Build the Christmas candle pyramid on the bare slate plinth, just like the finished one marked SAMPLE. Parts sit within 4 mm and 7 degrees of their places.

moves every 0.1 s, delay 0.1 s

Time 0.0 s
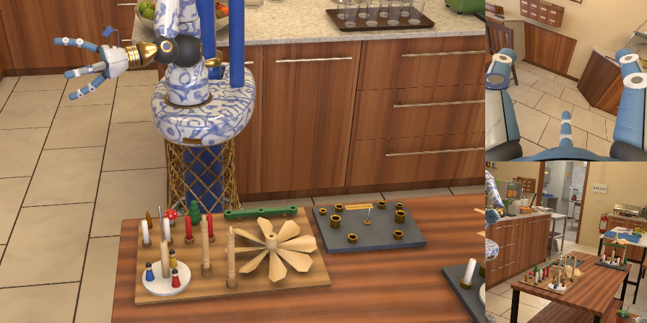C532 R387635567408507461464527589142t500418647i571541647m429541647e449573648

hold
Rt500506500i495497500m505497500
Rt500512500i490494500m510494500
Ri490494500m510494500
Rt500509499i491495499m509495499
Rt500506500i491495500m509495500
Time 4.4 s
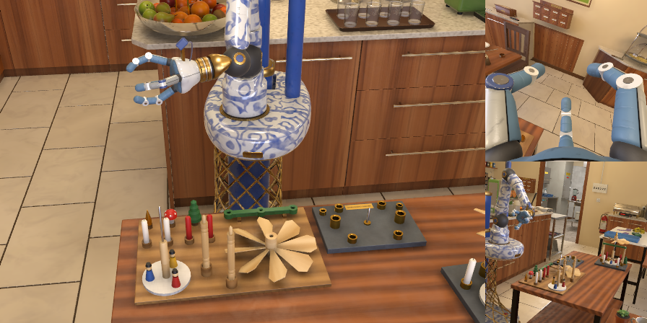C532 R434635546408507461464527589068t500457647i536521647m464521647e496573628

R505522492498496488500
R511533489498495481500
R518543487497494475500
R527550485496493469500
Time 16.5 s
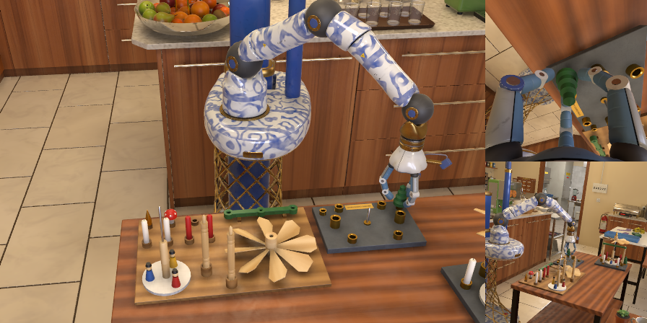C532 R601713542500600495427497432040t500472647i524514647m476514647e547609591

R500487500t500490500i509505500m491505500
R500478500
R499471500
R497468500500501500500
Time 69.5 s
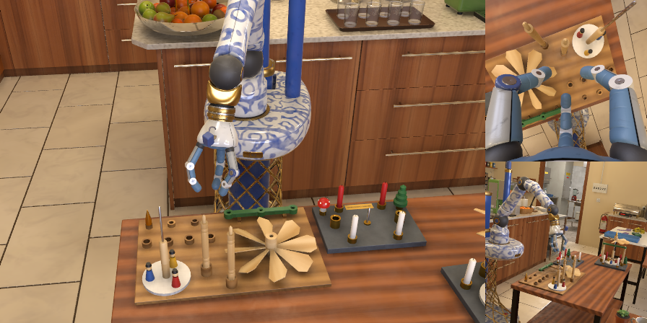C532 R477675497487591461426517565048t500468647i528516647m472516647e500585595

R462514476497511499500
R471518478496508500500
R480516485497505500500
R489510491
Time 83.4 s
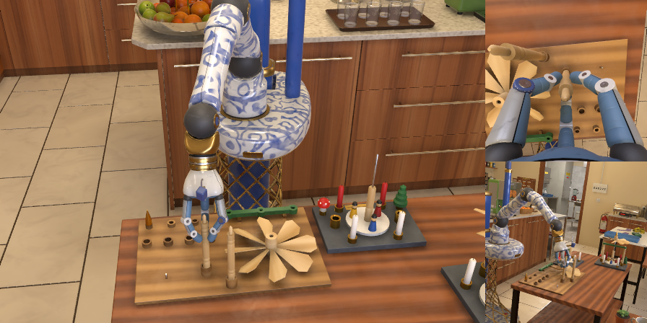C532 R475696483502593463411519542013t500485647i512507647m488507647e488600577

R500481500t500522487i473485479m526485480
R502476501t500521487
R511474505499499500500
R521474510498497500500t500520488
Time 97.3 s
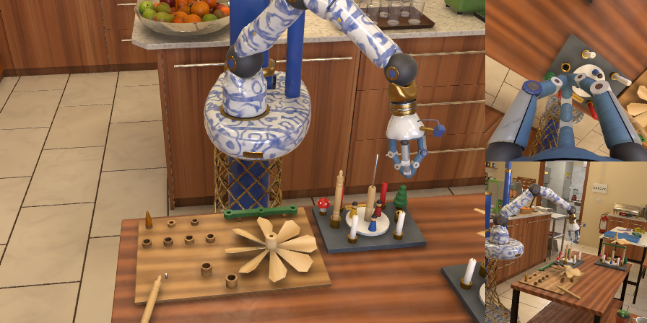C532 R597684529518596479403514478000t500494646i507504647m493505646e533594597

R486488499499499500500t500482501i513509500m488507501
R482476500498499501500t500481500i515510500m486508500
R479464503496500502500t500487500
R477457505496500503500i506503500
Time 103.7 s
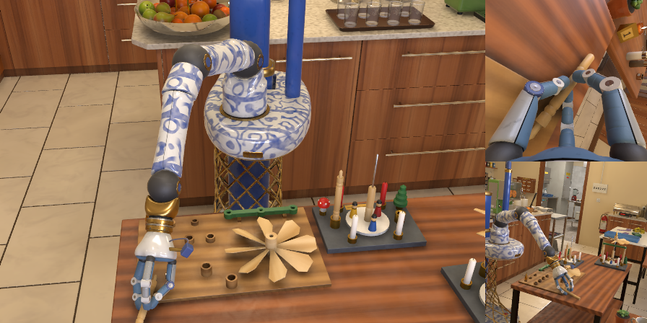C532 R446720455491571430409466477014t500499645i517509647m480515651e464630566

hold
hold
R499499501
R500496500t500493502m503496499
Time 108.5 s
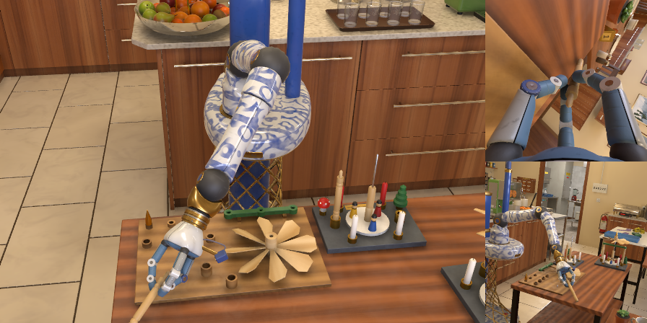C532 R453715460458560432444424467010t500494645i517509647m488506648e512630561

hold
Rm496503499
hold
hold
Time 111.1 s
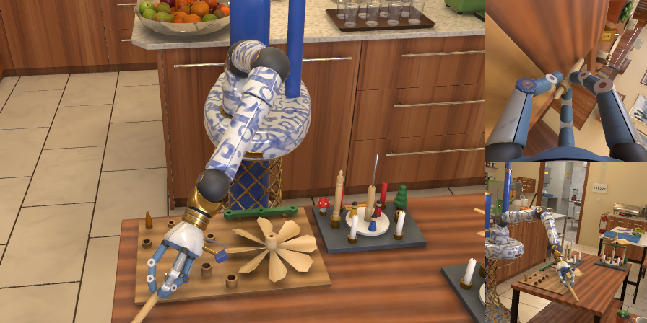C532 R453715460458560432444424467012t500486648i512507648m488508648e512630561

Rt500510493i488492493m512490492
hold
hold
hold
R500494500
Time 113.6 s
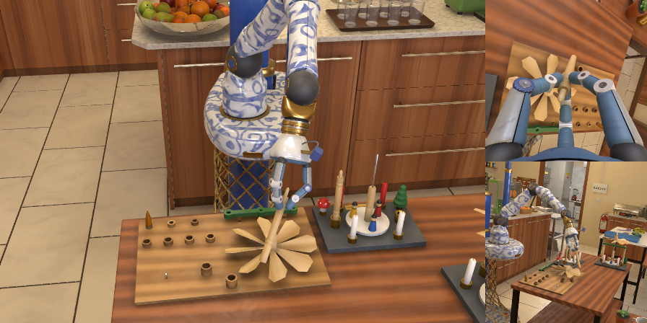C532 R522677490486585449401491512011t500486646i512506647m488506647e530591598

R540487517502512486500
R541487517501512486500
R541487517500512486500
R541487517500512486500
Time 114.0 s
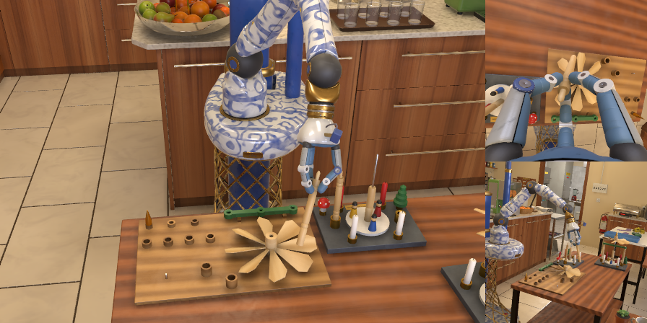C532 R538672497495588453404508527011t500486646i512506647m488506647e532589603

R540488518501512486500
R541488518503511486500
R541488517504511486500
R542489518506511486500
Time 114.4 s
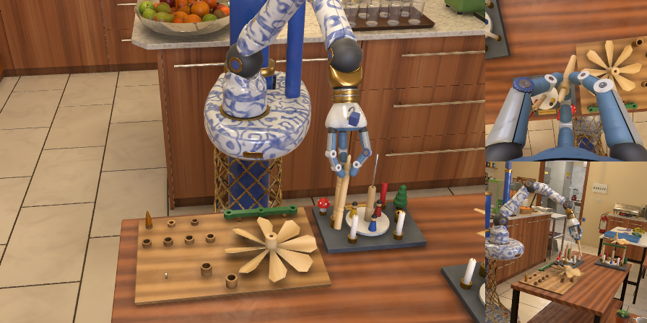C532 R556667505505589455414527544011t500486646i512506647m488506647e535588609

R542491519507511487500
R543494521509511488500
R544499523510511489500
R543507526510511491500
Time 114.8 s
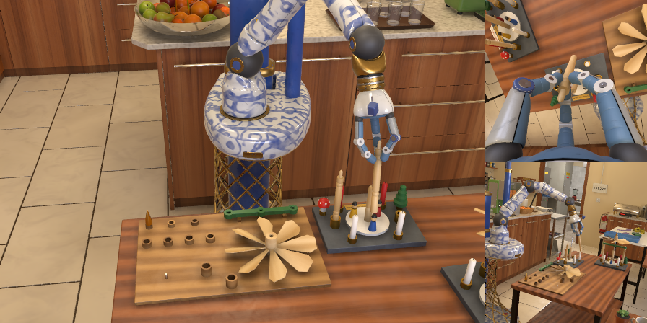C532 R575663514515592463429537561011t500486646i512506647m488506647e538588612

R541514527510510492500
R533522524509508493500
R522527519507507494500
R513523512504505496500
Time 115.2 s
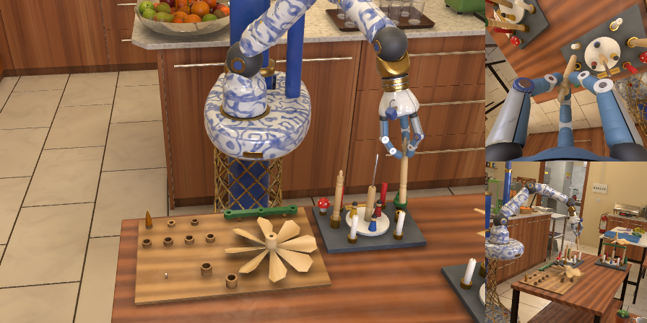C532 R592669525522594474444534576011t500486646i512506647m488506647e544592613

R507515507
R502508503501501499500
hold
hold
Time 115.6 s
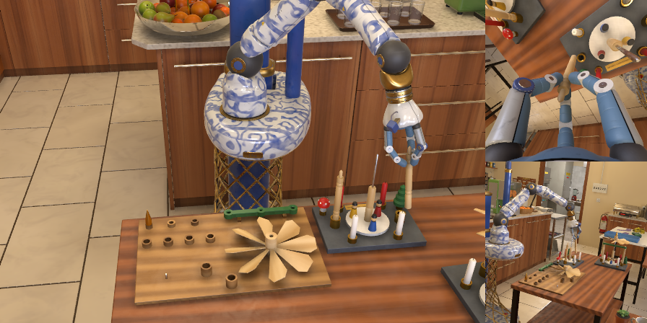C532 R596676529524594476449533580011t500486646i512506647m488506647e546593614

hold
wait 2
R500500499501496501500
R500501498502493503500
R500503498503490504500
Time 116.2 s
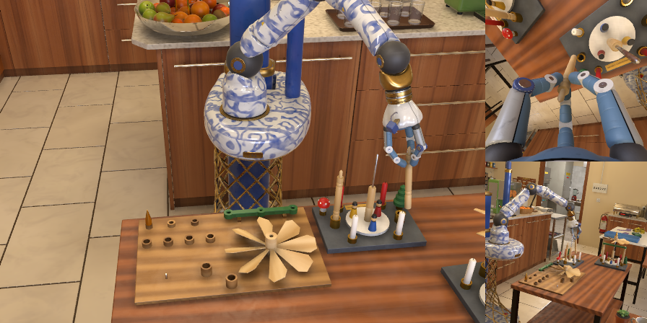C532 R596676529524594477447532579011t500486646i512506647m488506647e546593613

R501504498504488505500
R502504498504487505500
R502505499504487505500
R501504499503489504500
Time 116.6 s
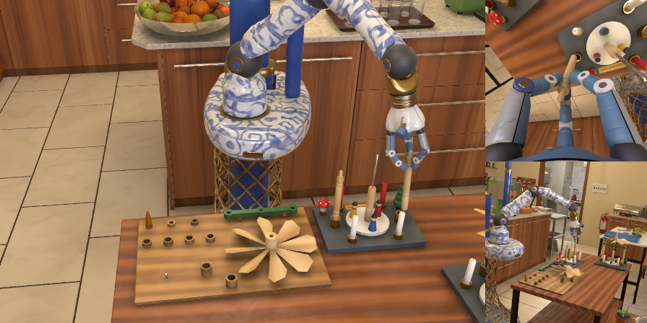C532 R596678528520597486433524570011t500486646i512506647m488506647e547597607

R501503500503492503500
R500501500502496501500
R500500500
hold
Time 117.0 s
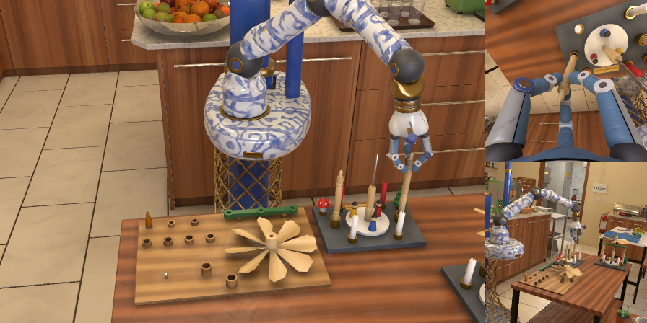C532 R597680528517598492424518562011t500486646i512506647m488506647e548600603

hold
R500501500
R500503500
R500504500499500501500
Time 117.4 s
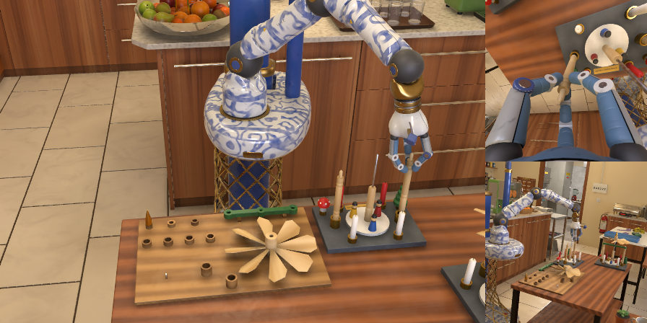C532 R597680528517598492424518562011t500486646i512506647m488506647e548600603

R500506500
R500510501
R500514501
R500515500
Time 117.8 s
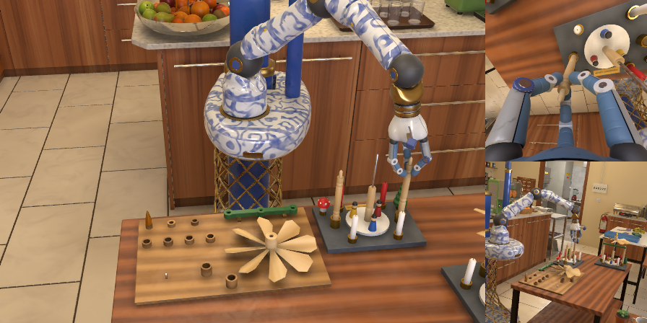C532 R597684529516598492423518562011t500486646i512506647m488506647e549601603

R500515500
R500510500
R499505500
hold
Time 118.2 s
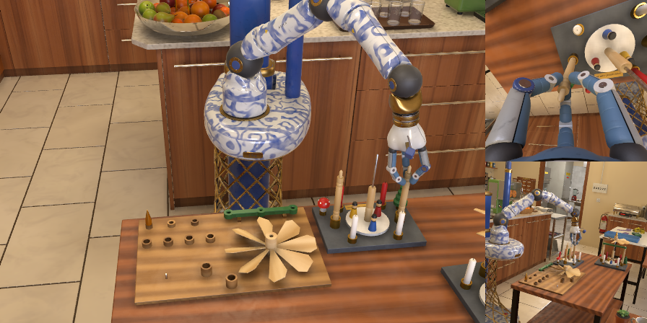C532 R597689529516598492423518562011t500486646i512506647m488506647e550603603

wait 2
Rt500500501i499500500m501500500
Rt500501500i499500500m501500500
Rt500499500i501500500m499500500
Rt500499499i501501500m499501500
Rt500498499i502501499m498501499
Rt500497499i502502499m498501499
Rt500494500i507504499m494504499
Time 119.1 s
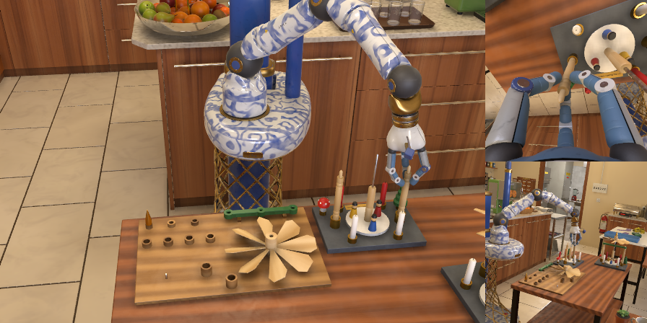C532 R597689529516598492423518562015t500484646i513507648m486507648e550603603

R500499500i505504500m495504500
Rt500497501m497503500
R500498500t500498501i502502500m498502500
R500494500t500493501i506504500m494504500
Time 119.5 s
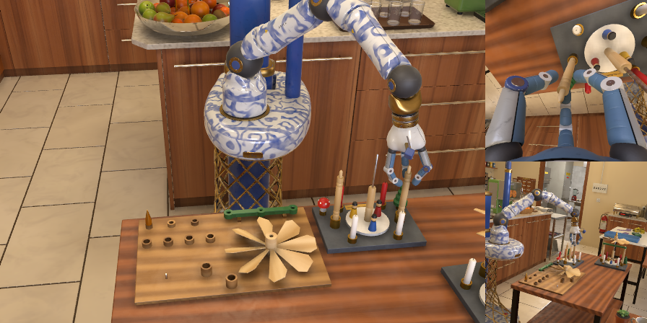C532 R597689529516598492423518562027t500478646i518511647m481510647e550603603

R500487500t500488500i511506500m489507500
R500478500t500484500i515508500m485509500
R500470500500499500500t500485500i514508500m486508500
R499467499499497501500t500490500
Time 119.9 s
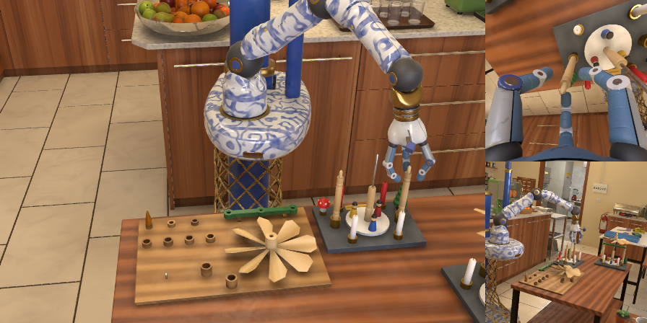C532 R597684528516598491424518562048t500467647i527516647m472516647e549601603

R497467497498493500500
R491472496497489499500
R485478495495485498500
R482485496494483498500
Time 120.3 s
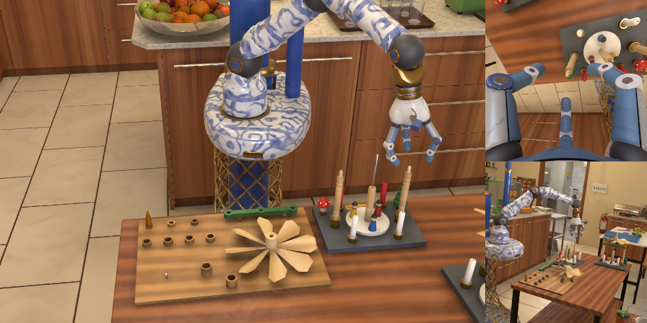C532 R595670527518598490418520553069t500458647i537521647m463521647e545597604

R480490497493484497500
R478493499492484497500
R477495502492484497500
R477498504491484498500
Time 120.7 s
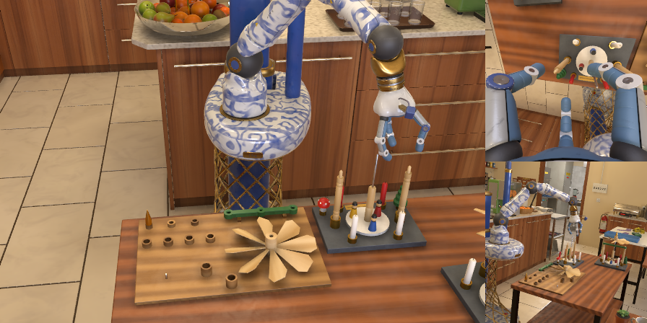C532 R587665526525596485408528529069t500457647i537521647m463521647e536589607

R477500505491484499500
R477501506491484500500
R476502507491484500500
R476503507492484502500
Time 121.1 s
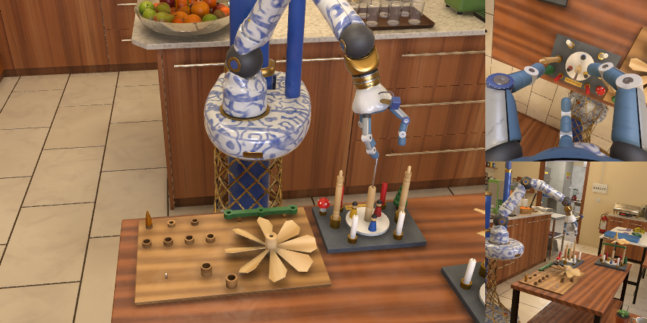C532 R577664527531592478405532502069t500457647i537522647m463521647e526582612

R476504507492484503500
R477505506492484504500
R477506505493484505500
R477507504493484506500
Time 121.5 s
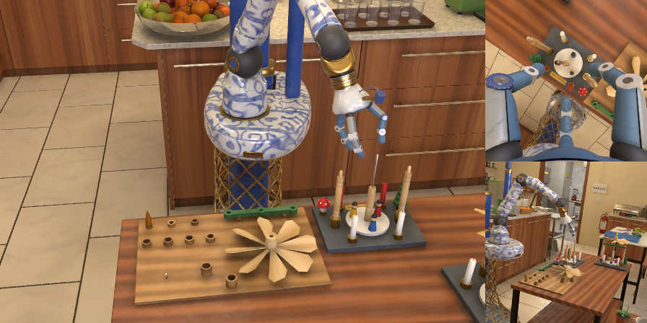C532 R567666530534590474407528475069t500457647i537522647m463521647e517578616

R477509503493485506500
R478509503493485506500
R478510502494484506500
R478510502494484507500
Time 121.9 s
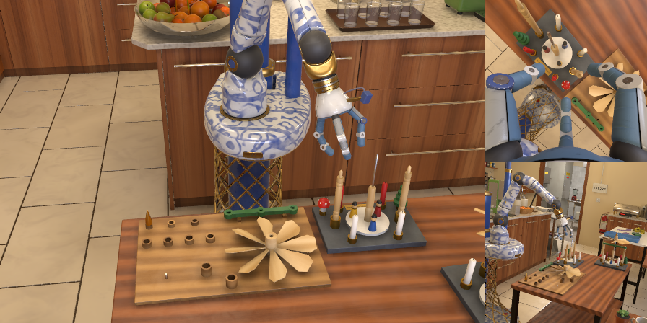C532 R557670531533590472414516451069t500457647i537522647m463521647e512576618

R478511502493484507500
R479512502493484507500
R479513502494485508500
R480514501495485509500
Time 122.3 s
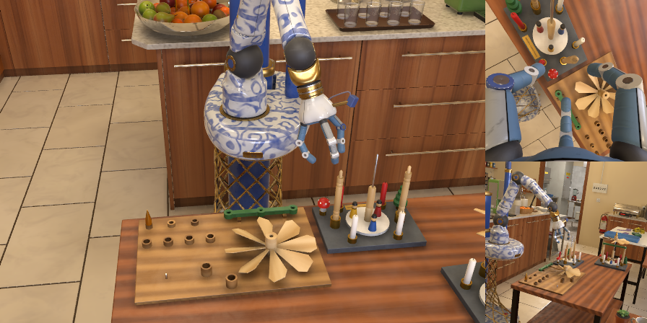C532 R547675532530590470428501431069t500457647i537522647m463521647e509576618

R480514501496485509500
R480515501497485510500
R480515501498485511500
R480515501500486511500
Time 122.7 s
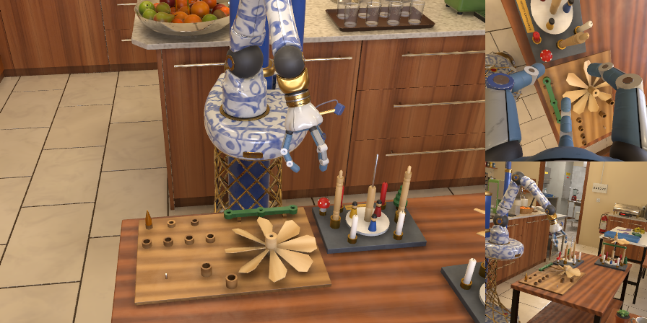C532 R538681532525592470446487417069t500457647i537522647m463521647e508576616

R480516501502486511500
R481516501504486511500
R481516500505486511500e510507485
R480517500506486510500
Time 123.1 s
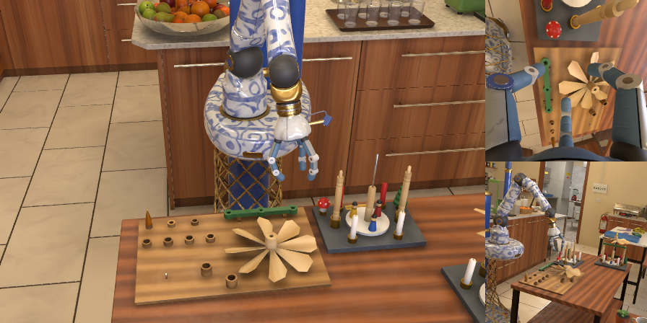C532 R529688533515596476468482407069t500457647i537522647m463521647e510578611

R479517501507486509500
R478518501508486508500
R476519501509485507500
R474520501508486506500
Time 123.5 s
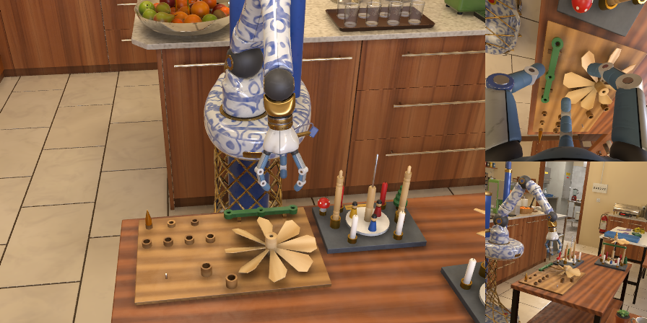C532 R520696533506599488492489401069t500457647i537522647m463521647e513582603

R473520501507487504500
R479515501504490502500
R486509500502494501500
R493504501
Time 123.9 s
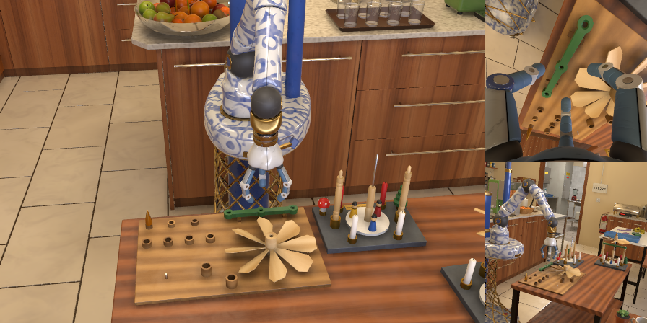C532 R509704533501600499511499401069t500457647i537522647m463521647e511587594

hold
hold
hold
R501505500t500506500i495497500m505497500
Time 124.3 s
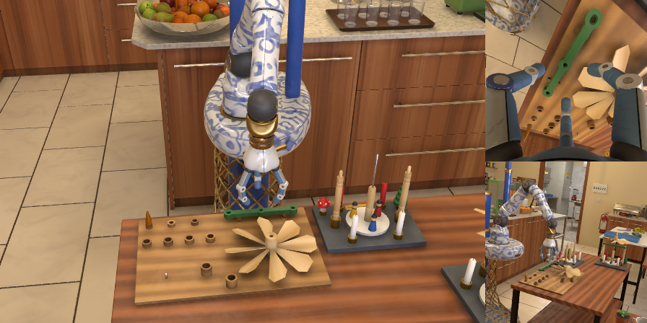C532 R507705534500600500513500401069t500457647i537522647m463521647e511587593

R501511501t500512500i490494500m510494500
R501516501t500513500i489493500m511494500
R501519501t500513500i489493500m511494500
R501520501t500513500i489493500m511494500
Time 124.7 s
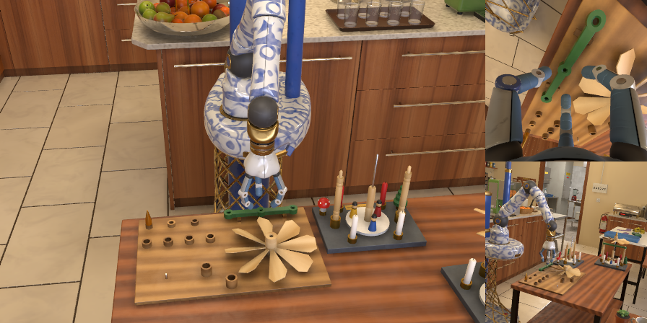C532 R508711534500600500513500401048t500469647i528516647m472516647e511589591

R500520501t500503499i496498499m503498499
R500516501t500508497i490494496m510494496
R500512500t500503500i496498500m504498500
R500507500t500504499i495497499m505498499
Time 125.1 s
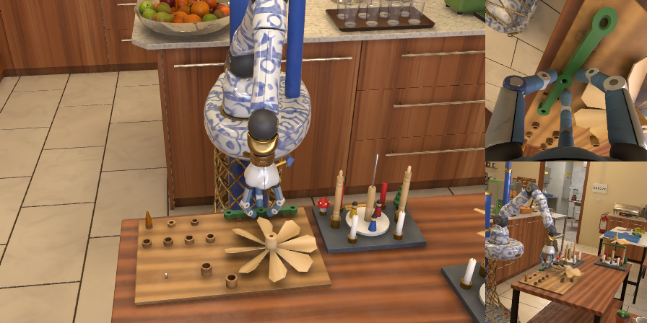C532 R508719534500600500513500401027t500478646i518511645m482511645e512593586

Rt500509497i491494496m508494497
Rt500515493i485489491m514490492
Rt500515493m513489492
Rt500516493i487490492m512491492
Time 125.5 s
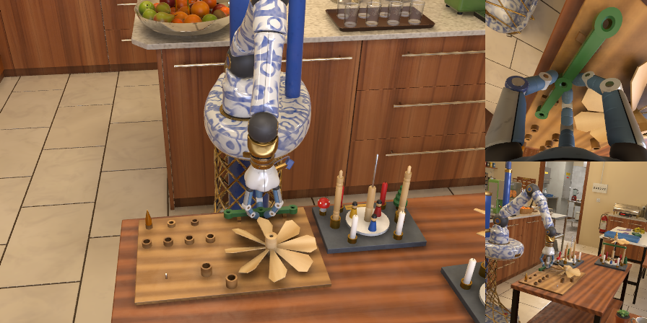C532 R508720534500600500513500401019t500478646i512510644m488510644e512594585

Ri489490494m510491494
Rt500517493i490490494
Rm509491495
R499499500
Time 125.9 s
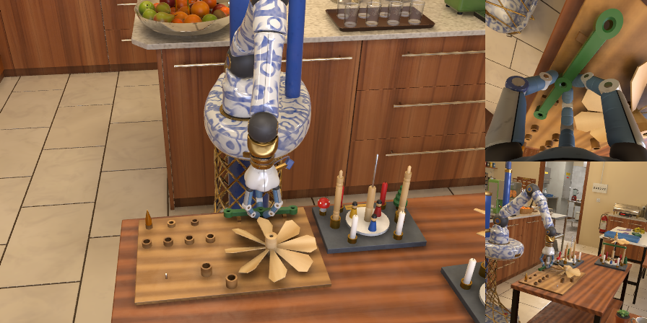C532 R508720534500600500513500401018t500479646i511510644m488510643e512594585

R500494500
R500488500t500515493i492489494m508491495
R502481500499501500500t500514494i494490495m506492496
R504475500498500499500t500513494i495490495m505492496
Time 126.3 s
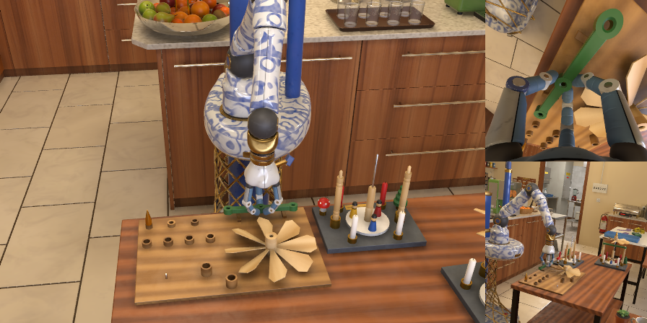C532 R508715534500600499513499401018t500479647i511510644m488510644e512591588

R512468500494500498500i496490496m504493497
R519464499489500498500
R523466499486500496500
R525469498485500495500m504492497
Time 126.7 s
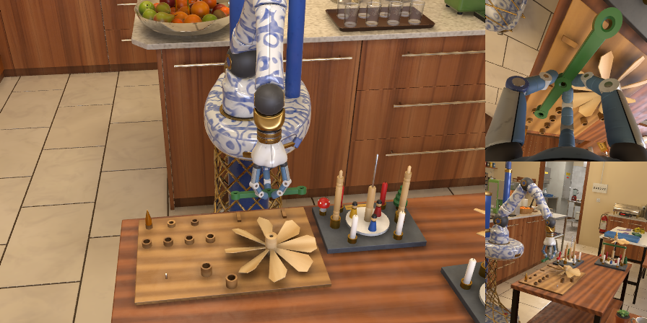C532 R514702534503599487513487402018t500478647i511510644m488510644e511584598

R528470497485500494500
R532469497486499492500
R534467496492499492500
R536466494498499493500
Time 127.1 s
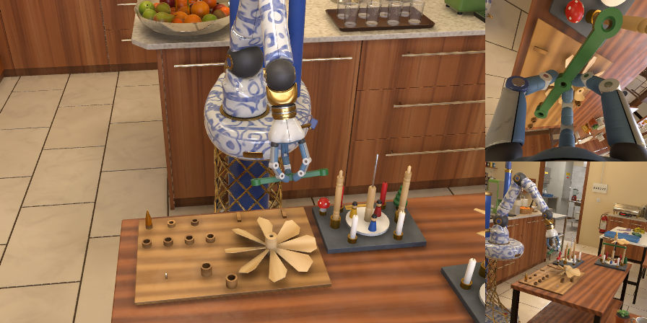C532 R527689532513593467510465407018t500478647i511509644m488509644e508577612

R539466493503498493500
R539466492506498493500
R538467491509498495500
R539470490512498498500t500514494i496490496m503491497
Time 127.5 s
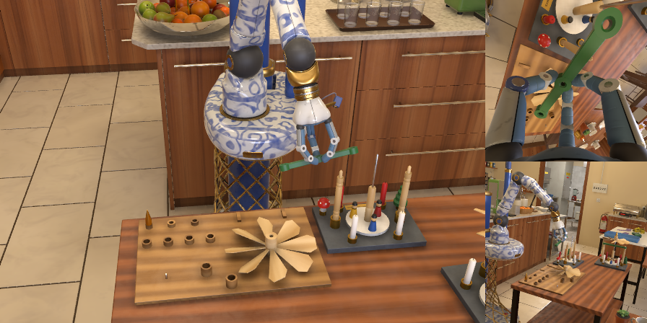C532 R544674529523593473509470405018t500478647i511509644m488509644e508576616

R537476489514499503500e525514475
R534481489514499507500
R534486489513499510500
R534490488511500512500i497490497
